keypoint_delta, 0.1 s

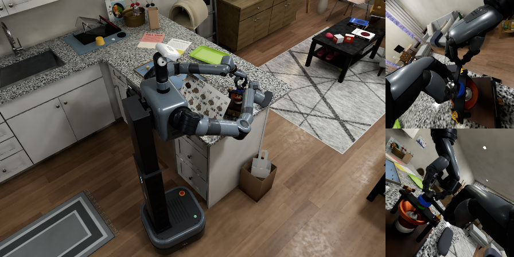R 364 1281 1610, 3 82 57, 4 -57 82, 0, tips 17 37 123, 24 48 123, 6 57 125, -14 43 56. L 298 1272 1652, 0 100 0, -98 0 -22, 23, tips 20 -26 123, 25 -67 124, 6 -65 124, -13 -40 59. Base. Camera 1494, -2 71 70, 100 2 0

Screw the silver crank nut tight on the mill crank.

R502503500499499500500499500t501509497i500498499m500486492r500500500 L501501499510501489491501512t500500500i500500500m500499499r500500500 B500500500
